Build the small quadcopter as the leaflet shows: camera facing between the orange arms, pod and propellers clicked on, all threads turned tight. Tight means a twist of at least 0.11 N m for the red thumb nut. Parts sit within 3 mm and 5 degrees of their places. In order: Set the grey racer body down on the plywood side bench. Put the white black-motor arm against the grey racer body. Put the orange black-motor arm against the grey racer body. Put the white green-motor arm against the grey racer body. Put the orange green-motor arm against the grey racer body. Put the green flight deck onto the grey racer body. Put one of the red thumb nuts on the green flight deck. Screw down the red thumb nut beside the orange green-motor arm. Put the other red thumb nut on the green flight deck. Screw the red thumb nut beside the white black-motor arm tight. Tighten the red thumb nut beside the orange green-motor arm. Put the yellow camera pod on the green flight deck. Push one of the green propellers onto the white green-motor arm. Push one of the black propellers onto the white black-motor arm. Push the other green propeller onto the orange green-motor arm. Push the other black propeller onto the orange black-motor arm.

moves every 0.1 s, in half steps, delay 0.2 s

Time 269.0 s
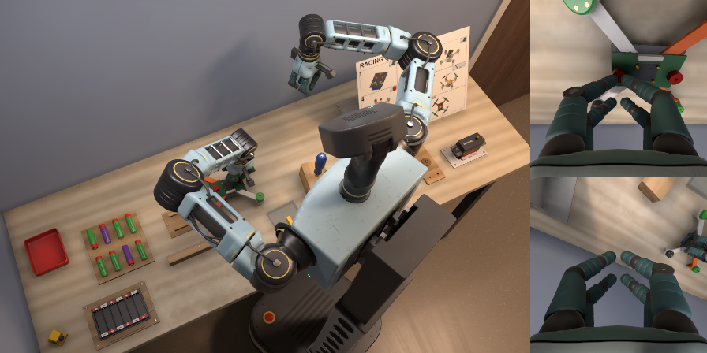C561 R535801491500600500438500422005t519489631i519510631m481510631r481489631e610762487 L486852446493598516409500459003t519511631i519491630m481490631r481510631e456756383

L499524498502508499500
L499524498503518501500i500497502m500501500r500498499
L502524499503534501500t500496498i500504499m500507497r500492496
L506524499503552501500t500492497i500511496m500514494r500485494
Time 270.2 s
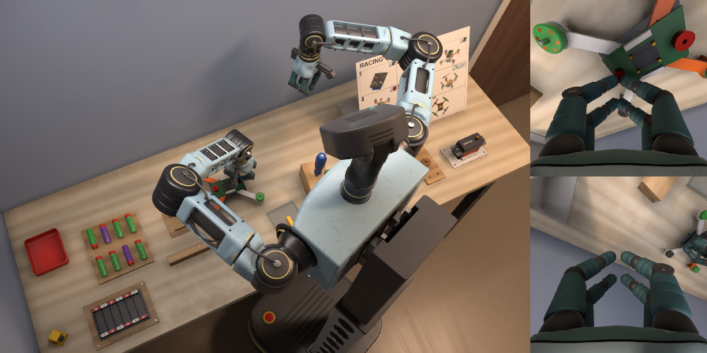C561 R535801491500600500438500422005t519489631i519510631m481510631r481489631e609762487 L489852446505599516405500530002t519510629i519492629m481494629r481504629e454758381

L507522491502574499500
L507522491502574499500
L505522491502568499500
L503522492504558498500
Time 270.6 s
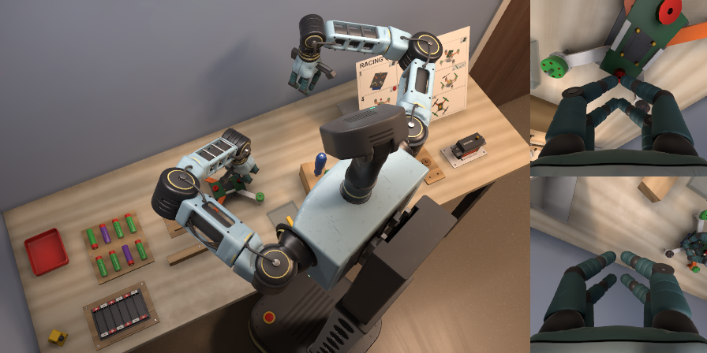C561 R535801491500600500438500422005t519489631i519510631m481510631r481489631e609762487 L491852445511599512429500570002t519510629i519492629m481494629r481504629e453760380

L501522493503542497500
hold
L498522496501506497500
L497522499501494497500
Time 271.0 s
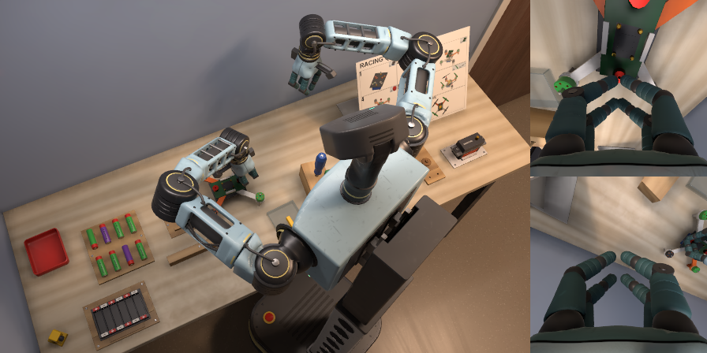C561 R535801491500600500438500422005t519489631i519510631m481510631r481489631e609762487 L492852444514599509449500586002t519510629i519492629m481494629r481504629e452762380

L497518499501490497500
L497510499501492497500
L497504497
L497498497
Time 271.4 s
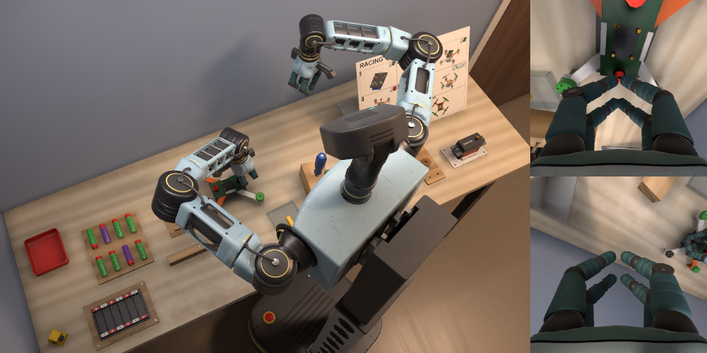C561 R535801491500600500438500422005t519489631i519510631m481510631r481489631e609762487 L492852444514599509447500585002t519510629i519492629m481494629r481504629e453762380

Lt500484493i500523488m500522487r500479487
L498498496t500485493i500522488m500521488r500480488
Lt500486493i500520489m500519489r500482489
Lt500488494i500518491m500516491r500485491
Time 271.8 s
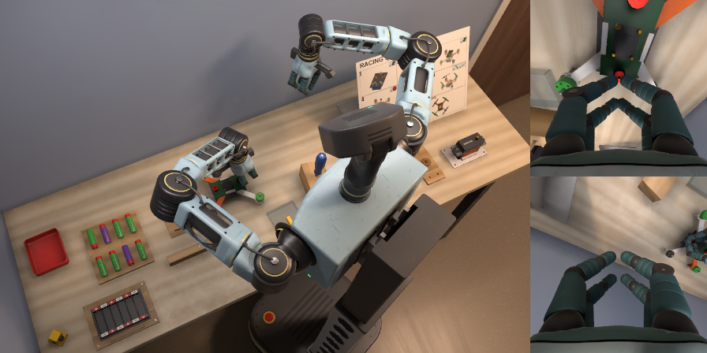C561 R535801492500600500438500422005t519489631i519510631m481510631r481489631e610762487 L491852444514599509446500584002t519509630i519492629m481494629r481505629e452761379

Lt500494497i500510496m500508496r500492496
Lt500497499i500504499m500503499r500498499
Lt500498499m500502499
L499498498t499500500i500501500m500500499r500501500
L499496498t500503501i500496501m500495501r500506501
L499492498t500506501i500492501m500492501r500509501
L501490497t500506501i500492501m500492501r500509501
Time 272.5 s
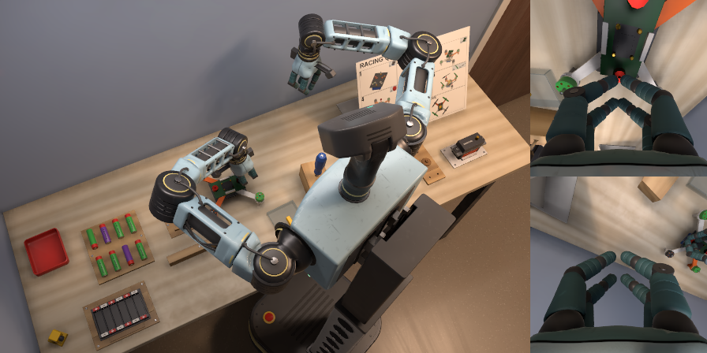C561 R535801491500600500438500422005t519489631i519510631m481510631r481489631e610762487 L491852444515598509446500584002t519510630i519492630m481493630r481507630e452761379

L501492497m500494501r500506501
L501494497
hold
hold
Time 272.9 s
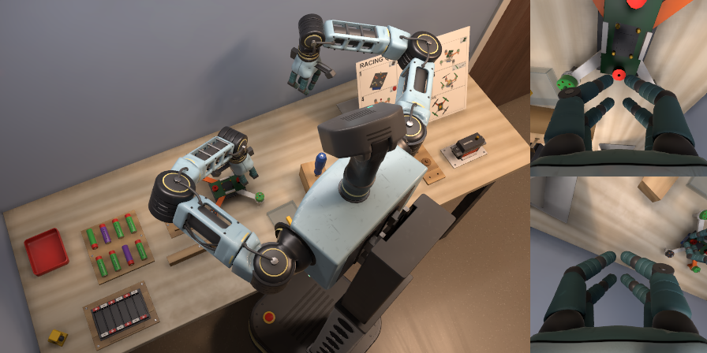C561 R535801491500600500438500422005t519489631i519510631m481510631r481489631e610762487 L491850444515598509446500584016t519516631i519484631m481485631r481515631e452761378

hold
Lt500495500i500504500m500505500r500495500
L498502496
L498504496i500504500
L498506496t500499500i500501500m500501500r500498500
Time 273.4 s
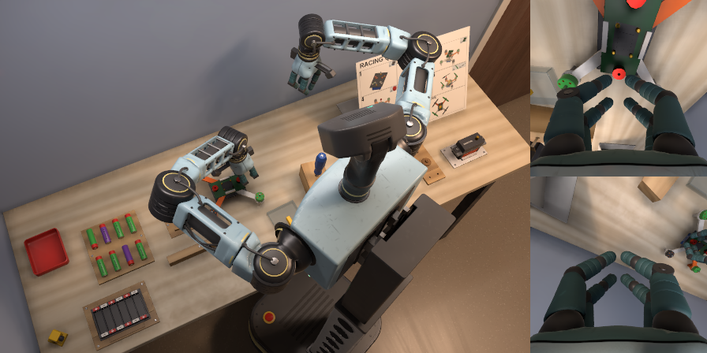C561 R535801491500600500438500422005t519489631i519510631m481510631r481489631e610762487 L491850444515598509446500584013t519514631i519485631m481486631r481514631e452760378

L501508497t500494498i500509497m500508497r500491497
L501510497t500499500i500502500m500501500r500499500
L501512497t500495498i500507497m500507497r500493497
L501514497t500502501i500498501m500498501r500503501
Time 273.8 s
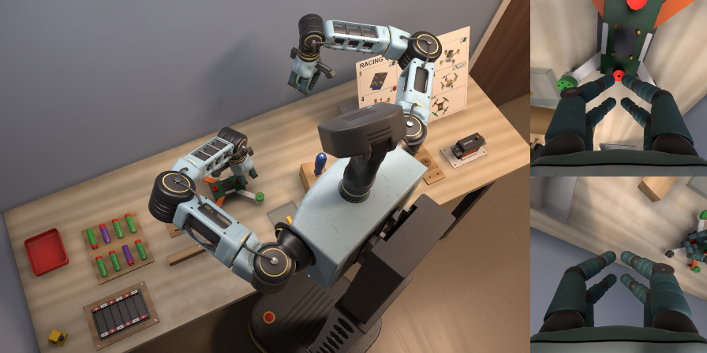C561 R535801491500600500438500422005t519489631i519510631m481510631r481489631e610762487 L491851444515598509446500584003t519509630i519490630m481491630r481508630e452761379

L501518497i500499501
L503522497t500503502i500498502
L503524497m500498501
L501524497499502498500t500504502
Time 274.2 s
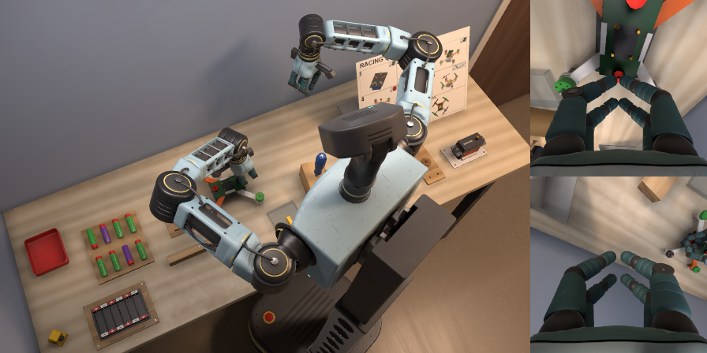C561 R535801491500600500438500422005t519489631i519510631m481510631r481489631e610762487 L491852444514599510446499584002t519508630i519491630m481491630r481509631e452762379

L502524495501510497500
L502524495501522497500i500497503
L503524492501540497500t500505503
L504524490498552496500t500501501i500501501m500504499r500496499
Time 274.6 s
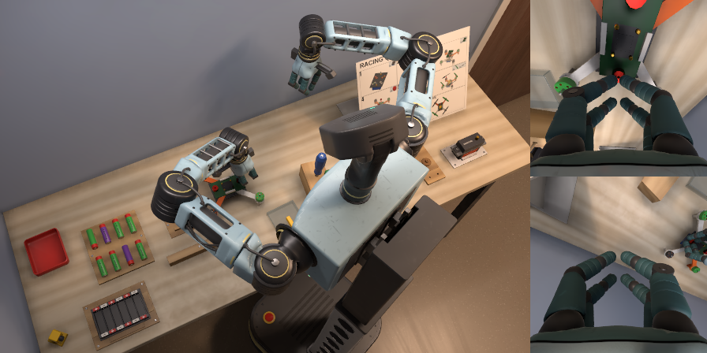C561 R535801491500600500438500422005t519489631i519510631m481510631r481489631e609762487 L491852444513599509448499586002t519509630i519491630m481490631r481510631e452762379

L502524490500552496500t500496499i500507498m500510496r500490496
L502524490500544496500t499493497i500511495m500514494r500486494
L501524493500528496500t499494498i500510496m500511495r500490495
L499522494t499495498m500508496r500492496
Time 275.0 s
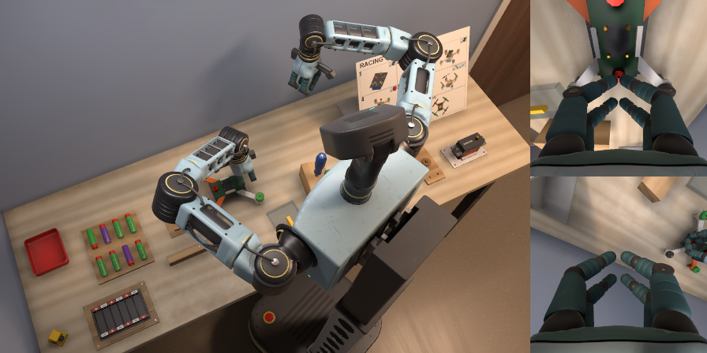C561 R535801491500600500438500422005t519489631i519510631m481510631r481489631e609762487 L492852443515599505472499596001t519508630i519491630m481494630r481506630e452763380

L500514496t499494498i500511496m500510495r500491495
L498508496t499493497i500513495m500512494r500489494
L498502496t499491497i500515494m500514493r500487493
L498498494t499491496i500516493m500515492r500486492
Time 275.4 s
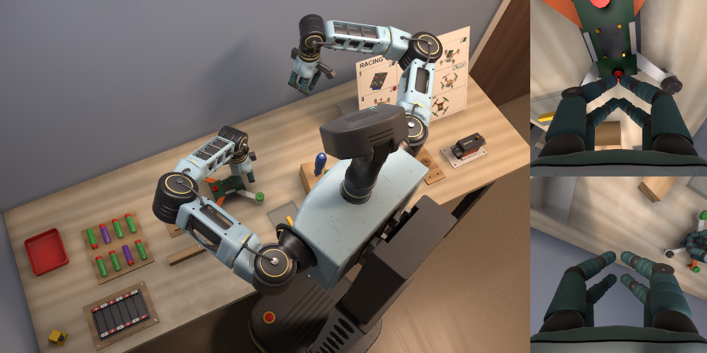C561 R535801491500600500438500422005t519489631i519510631m481510631r481489631e609762487 L492852443515599503481500598001t519508629i519491629m481494630r481506629e452764380

hold
Lt499492496i500515493m500513493r500487493
Lt500493497i500513494m500511494r500489495
Li500512495m500510495r500490495
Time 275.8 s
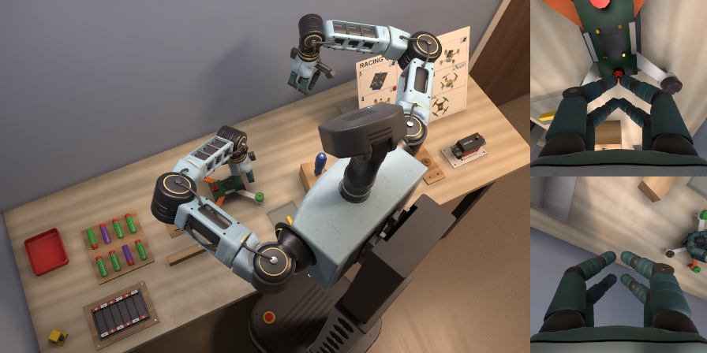C561 R535801491500600500438500422005t519489631i519510631m481510631r481489631e610762487 L492852443517599503481500598001t519508629i519491630m481495629r481505629e452764379

Lt500495499i500509497m500507497r500493497
Lt499498500i500504499m500503499r500497499
L501498497t499499500i500503499m500502499r500499499
Lt499502500i500499500m500497500r500503500
L501496497t500506501i500494501m500492501r500508501
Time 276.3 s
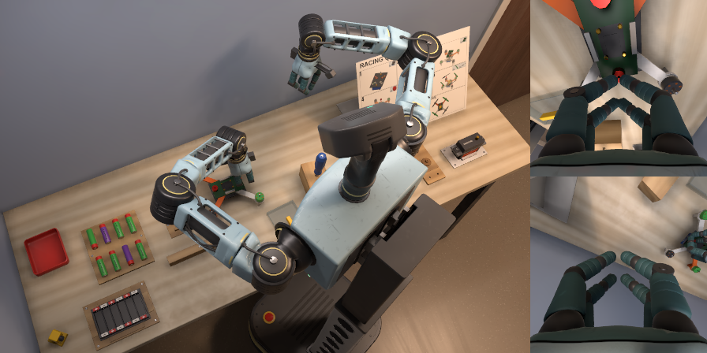C561 R535801491500600500438500422005t519489631i519510631m481510631r481489631e610762487 L491852442517598503481500598001t519509630i519492630m481494630r481507630e452764379

L501492497t500507501i500492501m500491501r500509501
L501490497
L499492498r500504501
hold
L499498498
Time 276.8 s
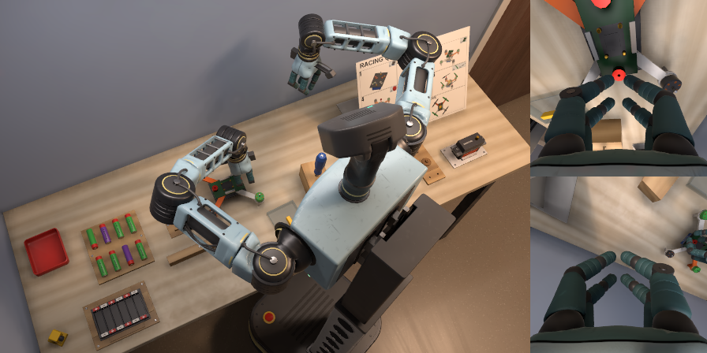C561 R535801491500600500438500422005t519489631i519510631m481510631r481489631e610762487 L492851442517598503481500598014t519515631i519485631m481485631r481515631e452763378

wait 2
Lt500495500i500505500m500505500r500495500
L500500496
L498504496
L498506496t500495498i500508497m500508497r500491497
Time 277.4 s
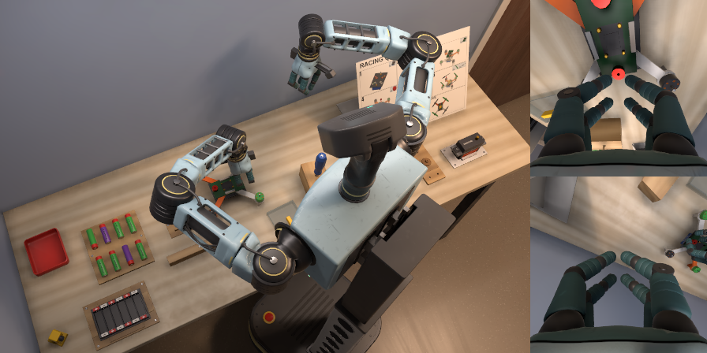C561 R535801491500600500438500422005t519489631i519510631m481510631r481489631e610762487 L492850442517598503481500598010t519513631i519487631m481487631r481513631e452763378

L498508496t500499500i500501500m500501500r500499500
L501510497
L501512497
L501514497
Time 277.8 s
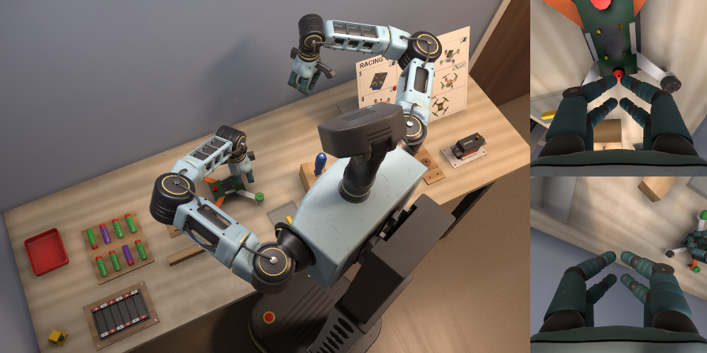C561 R535801491500600500438500422005t519489631i519510631m481510631r481489631e610762487 L491851442517598503481500598002t519509630i519491630m481491630r481509630e452764379

L503518497t500502501e506506508
L503522497i500499501
L503524497
L503524497499502498500t500503501
